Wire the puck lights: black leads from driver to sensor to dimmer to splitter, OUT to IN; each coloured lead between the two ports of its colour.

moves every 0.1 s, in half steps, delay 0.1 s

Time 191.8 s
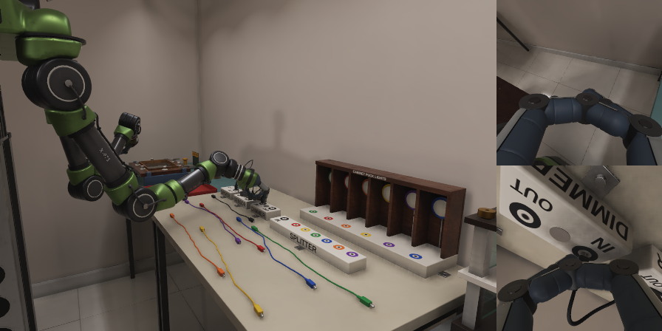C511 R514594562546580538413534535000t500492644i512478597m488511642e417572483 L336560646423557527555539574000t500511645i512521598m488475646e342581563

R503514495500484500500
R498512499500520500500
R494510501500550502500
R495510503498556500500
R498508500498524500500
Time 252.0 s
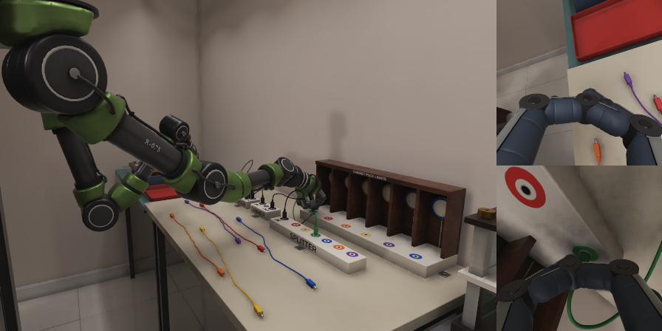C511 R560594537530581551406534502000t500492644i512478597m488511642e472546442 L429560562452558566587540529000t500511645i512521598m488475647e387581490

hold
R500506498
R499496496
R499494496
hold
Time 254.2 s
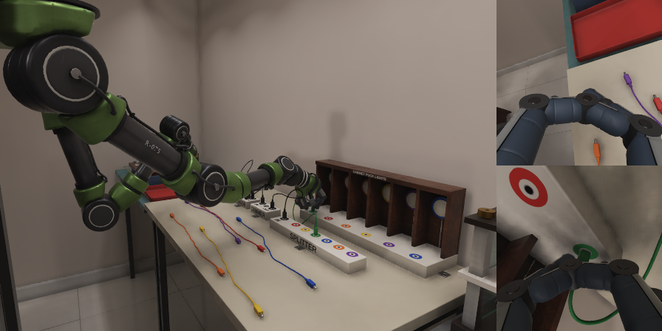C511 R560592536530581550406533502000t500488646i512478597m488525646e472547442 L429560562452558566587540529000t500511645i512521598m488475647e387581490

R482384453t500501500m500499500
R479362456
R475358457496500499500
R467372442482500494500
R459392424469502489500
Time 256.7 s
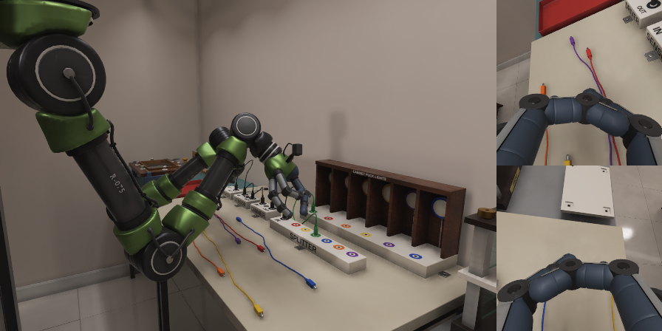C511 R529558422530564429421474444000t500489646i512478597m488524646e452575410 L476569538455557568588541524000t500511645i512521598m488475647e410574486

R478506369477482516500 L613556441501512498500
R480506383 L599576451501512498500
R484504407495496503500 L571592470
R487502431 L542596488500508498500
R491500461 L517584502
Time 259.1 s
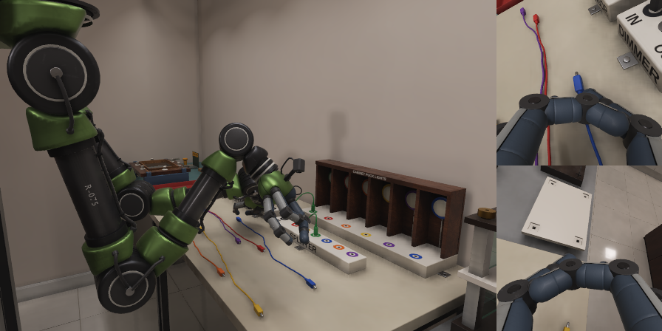C511 R525560393532558425430461440000t500489646i512478597m488524646e441581394 L498596531462557573590539517000t500511645i512521598m488475647e418570483

L482526535
L484528529
L487528522
L493524512
L496518507
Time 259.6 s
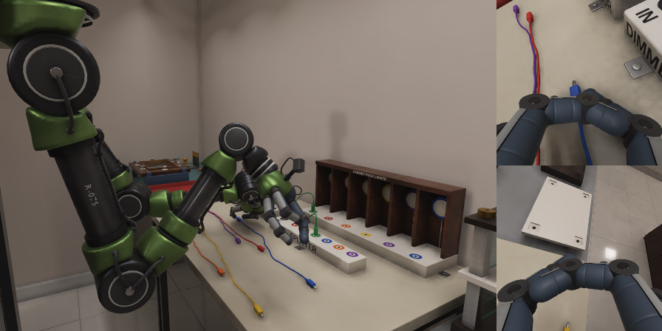C511 R525560393532558425430461440000t500489646i512478597m488524646e441581394 L495601537462557573590539517000t500511645i512521598m488475647e415571485

L497512503
hold
Lt500501501
Lt500502502
Lt500503502
Lt500505503
Lt500503501m500514500
Lt500502501m500523492
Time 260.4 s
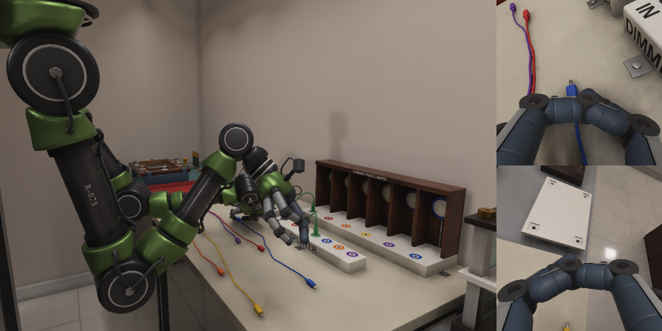C511 R525560393532558425430461440000t500489646i512478597m488524646e441581394 L495603538462557573591539517000t500509646i512521598m488475647e415572485

L496504501t500502500m500523491
Lt500491496m500522490
Lt500481490m500521489
Lm500521489
Lm500521488
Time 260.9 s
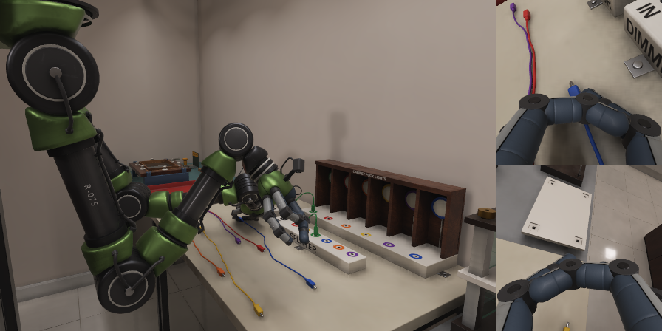C511 R525560393532558425430461440000t500489646i512478597m488524646e441581394 L495603538462557573591539517000t500509645i512521598m488489644e415572485

Lt500484491m500523487
hold
hold
R498498474498506500500 L498476499t500485492
R497498447498514500500 L499446494498498499500
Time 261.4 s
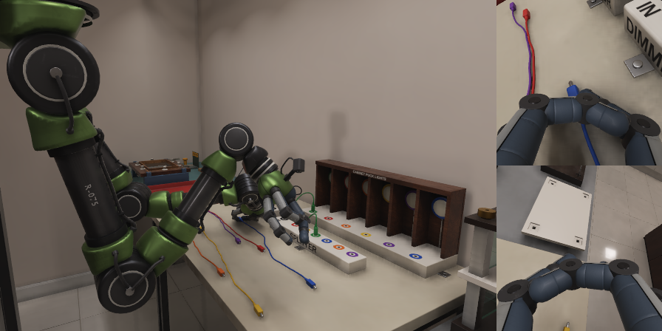C511 R525560393532558425430461440000t500489646i512478597m488524646e441581394 L495603538462557573590539517000t500507644i512521598m488488644e415572485

R497498420500524500500 L509410479494494485500
R498498408500530498500 L521392458491488471500
R498498414500526498500 L533398434488482458500
R498498431500518500500 L541418416484478450500
R498498457500510500500 L547444406478476446500
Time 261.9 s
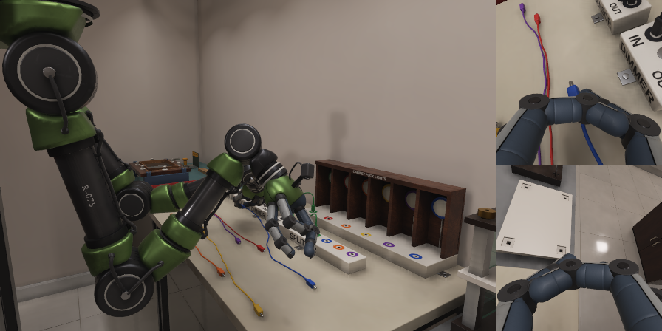C511 R525560378520557420422460452000t500489646i512478597m488524646e442581392 L498587532466565568594527521000t500507644i512521598m488488644e418570484

R497498480 L548464402476476444500
L548476402472478443500
L546482402470478444500
L545486405467478442500
L545488407465480443500
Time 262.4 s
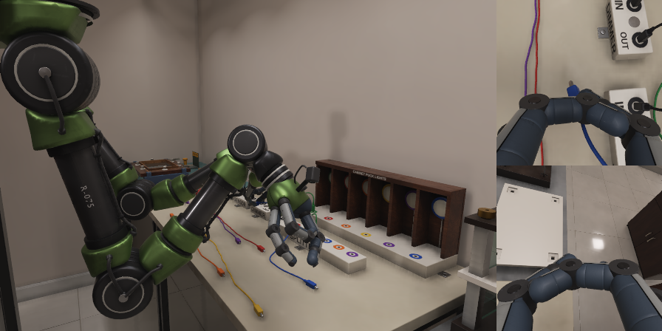C511 R525560373516557420420460456000t500489646i512478597m488524646e443581391 L509579511487586550593493535000t500507644i512521598m488488644e421568479

L545490407463482443500
L546490409460482446500
L550490410459482448500
L556490410457484449500
L567492414457486449500
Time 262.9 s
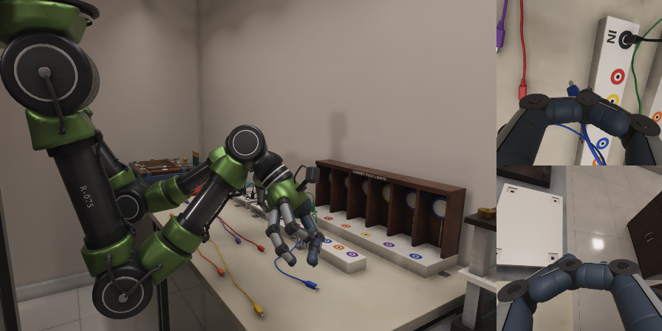C511 R525560373516557420420460456000t500489646i512478597m488524646e443581391 L521577490519595526579470553000t500507644i512521598m488488644e419569475

L578496423455488451500
L597504441456490455500
L610514463457490459500
L608530486468494469500
L596542503479496480500
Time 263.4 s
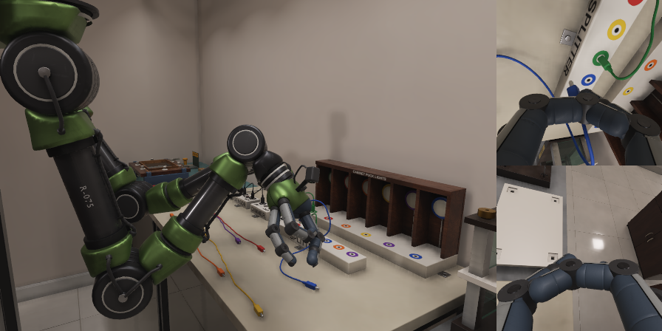C511 R524560373516557420420460456000t500489646i512478597m488524646e443581391 L540578475550587500562465570000t500507644i512521598m488488644e422567473

L571546514
L549540517
L526528512
hold
L499504504
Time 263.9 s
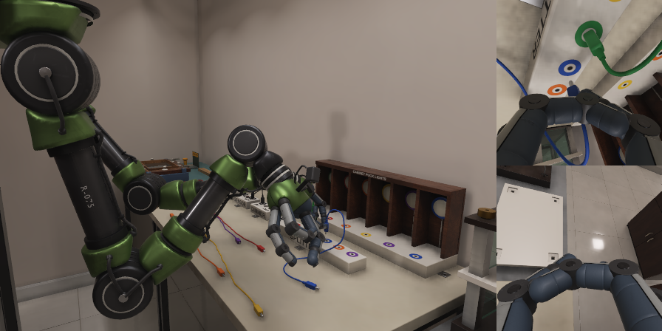C511 R525560373516557420420460456000t500489646i512478597m488524646e443581391 L555586476557582493558467575000t500507644i512521598m488488644e429562475

hold
hold
hold
hold
L498504500
L500510500498500499500
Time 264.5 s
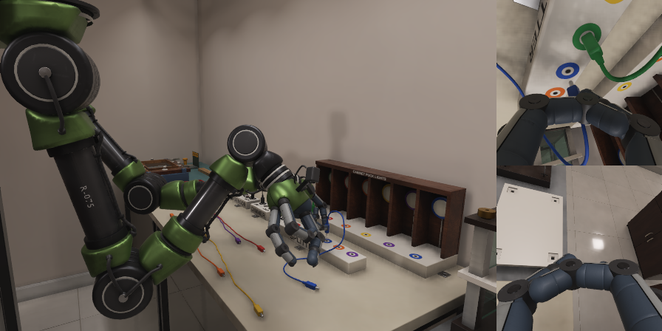C511 R525560373516557420420460456000t500489646i512478597m488524646e443581391 L556587476557582493558466574000t500507644i512521598m488488644e429562475

L500514502
L500516502498498499500
L499514502
L498514500
L496516501
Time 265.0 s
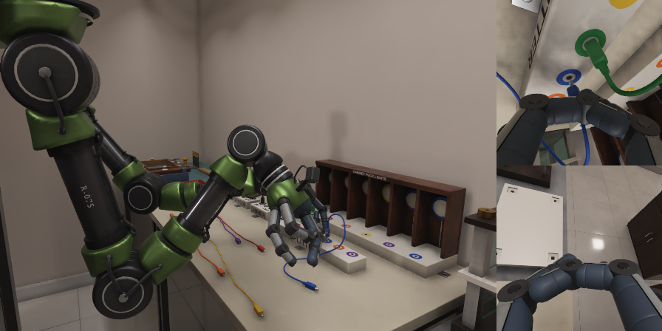C511 R525560373516557420420460456000t500489646i512478597m488524646e443581391 L556590476557581492557467575000t500507644i512521598m488488644e429562475

L496518501500504500500
L499516502500516500500
L499516504500526500500
L499516502500510500500
L496516501500490500500
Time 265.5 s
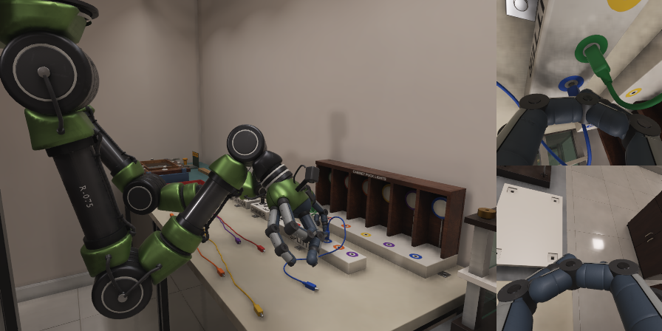C511 R524560373516557420420460456000t500489646i512478597m488524646e443581391 L556592476557581487563467570000t500508644i512521598m488488643e428563476

L498516500500496502500
L500514502500512502500
L499514502500504502500
L498512499500486500500
L496508499500480500500
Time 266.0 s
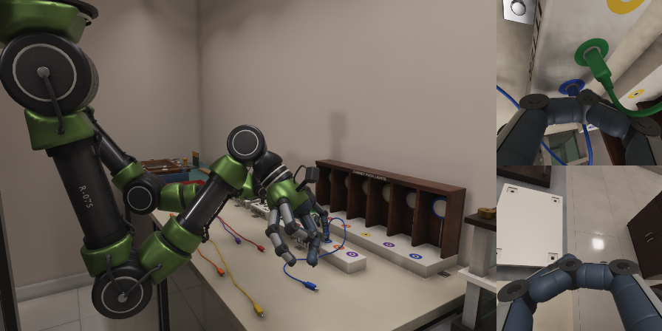C511 R524560373516557420420460456000t500489646i512478597m488524646e443581391 L556593476557581487563467571000t500508644i512521597m488488643e428563477

hold
hold
L498506500
L498506500500498502500
hold
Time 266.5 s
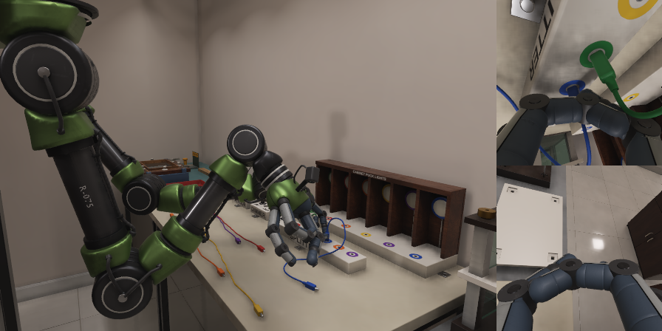C511 R524560373516557420420460456000t500489646i512478597m488524646e443581391 L556593476558581491557467575000t500508644i512521597m488488643e428563476

hold
hold
L498512500
L498516500
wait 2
L498506500
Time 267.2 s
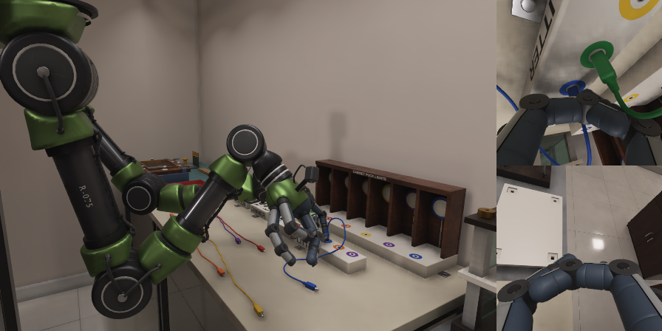C511 R524559373516557420420461456000t500489646i512478597m488524646e443581391 L556594476558581492557467575000t500508644i512521597m488488643e428563475

L498496500
hold
L498496500
L498496500
hold
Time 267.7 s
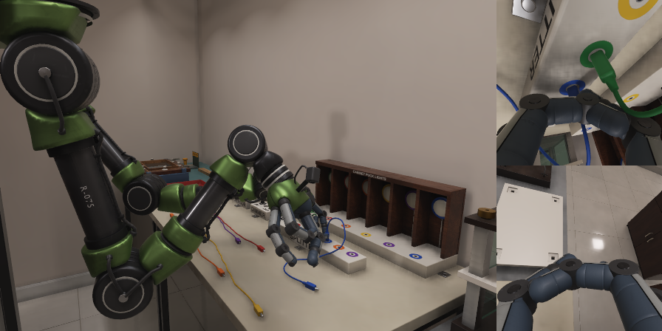C511 R525560373516557420420460456000t500489646i512478597m488524646e443581391 L556593476557581492557467575000t500508644i512521597m488488643e428563475

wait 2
Lt500505503m500503497
Lt500508504m500489498
Lt500510505m500490497
Lt500508504m500490497
Lt500499500m500490502
Lt500495498m500495505
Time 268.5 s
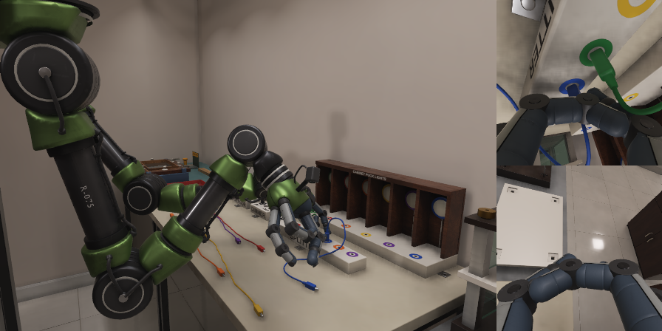C511 R525560373516557420420460456000t500489646i512478597m488524646e443581391 L556593476557581492557467575000t500517648i512521597m488479640e428563475

Lt500494497m500500504
Lt500496498m500502504
hold
hold
hold
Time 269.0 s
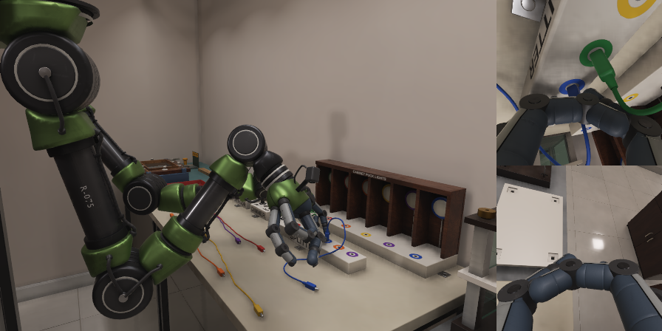C511 R525560373516557420420460456000t500489646i512478597m488524646e443581391 L556593476557581492557467575000t500511646i512521597m488475646e428563475

hold
L479482507
L458464514
L427438522
L401422526502500501500
L386416530512498507500
